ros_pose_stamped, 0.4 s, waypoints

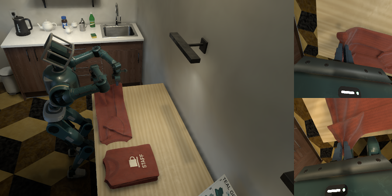R 303 66 190, 1 17 -98, 0 -98 -17, 8. L 485 70 189, 0 17 -99, -1 -99 -17, 7. Base. Camera 304 -1536 1318, 22 75 -62, 97 -24 5
right_pose: {position: {x: 0.3029, y: 0.0664, z: 0.1902}, orientation: {x: -0.996, y: 0.003, z: -0.005, w: 0.087}}
right_gripper: {position: 0.0082}
left_pose: {position: {x: 0.4845, y: 0.0702, z: 0.1888}, orientation: {x: -0.997, y: 0.006, z: 0.001, w: 0.083}}
left_gripper: {position: 0.0066}
base: {forward: 0.0000, left: 0.0000, turn_left: 0.000}

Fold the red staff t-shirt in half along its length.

right_pose: {position: {x: 0.3027, y: 0.0665, z: 0.1897}, orientation: {x: -0.996, y: 0.003, z: -0.005, w: 0.088}}
right_gripper: {position: 0.0066}
left_pose: {position: {x: 0.4841, y: 0.0704, z: 0.1887}, orientation: {x: -0.996, y: 0.006, z: 0.001, w: 0.085}}
left_gripper: {position: 0.0061}
base: {forward: 0.0000, left: -0.0343, turn_left: 0.000}
